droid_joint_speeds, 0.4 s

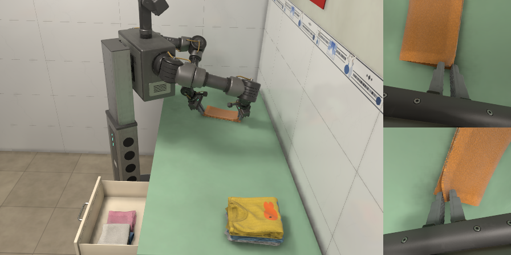R joints 76 32 -101 86 -45 -5 148, 585 -159 811, 18 38 -91, 11 91 40, 11. L joints 85 -16 -130 112 -75 -44 -9, 410 5 810, 51 -5 -86, -71 -59 -39, 12. Torso joints 758. Base. Camera -548 -1575 1838, 41 74 -53, 88 -47 3

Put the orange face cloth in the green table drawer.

[0.03, 0.07, 0.01, 0.12, -0.05, -0.02, 0.04, 0.76, 0.02, -0.09, 0.04, 0.04, -0.10, 0.06, 0.15, 0.75, 0.000, 0.000, 0.000, 0.000]
